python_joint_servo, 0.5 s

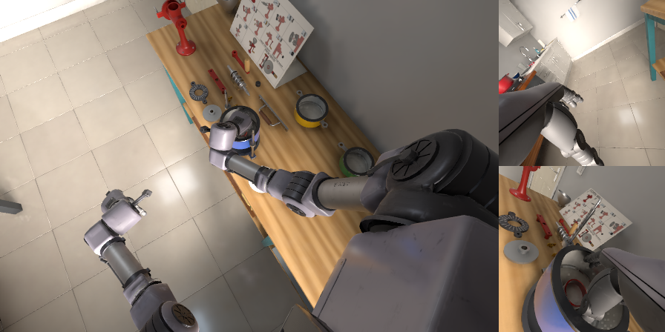R joints 13 2 58 -44 -70 96, 475 -404 109, 1 -11 -99, 16 -98 11, 96, tips 10 -9 123, 28 122 116, 5 124 123, -11 40 66, -27 38 60. L joints 30 -10 45 164 39 -169, 621 46 123, 0 0 -100, -100 0 0, 96, tips 15 12 123, 26 -105 124, 5 -106 125, -16 -106 122, -40 -102 103. Torso joints 746. Base. Camera 189 -45 971, 18 -28 -94, -84 -54 0
right.servo_j([0.228, 0.030, 1.007, -0.773, -1.219, 1.674])
right.gripper.move(0.096)
right.move_thumb(0.010, -0.009, 0.123)
right.move_index(0.028, 0.122, 0.116)
right.move_middle(0.005, 0.124, 0.123)
right.move_ring(-0.011, 0.040, 0.066)
right.move_little(-0.027, 0.038, 0.060)
left.servo_j([0.528, -0.175, 0.786, 2.859, 0.686, -2.942])
left.gripper.move(0.096)
left.move_thumb(0.015, 0.012, 0.123)
left.move_index(0.026, -0.105, 0.124)
left.move_middle(0.005, -0.106, 0.125)
left.move_ring(-0.016, -0.106, 0.122)
left.move_little(-0.040, -0.102, 0.103)
torso.move(0.746)
base.move(0.000, 0.000, 0.000)

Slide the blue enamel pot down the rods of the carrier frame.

right.servo_j([0.324, 0.032, 0.647, -0.866, -1.033, 1.887])
right.move_thumb(0.010, -0.031, 0.113)
right.move_index(0.029, 0.129, 0.111)
right.move_middle(0.005, 0.141, 0.112)
left.servo_j([0.530, -0.175, 0.784, 2.860, 0.685, -2.941])
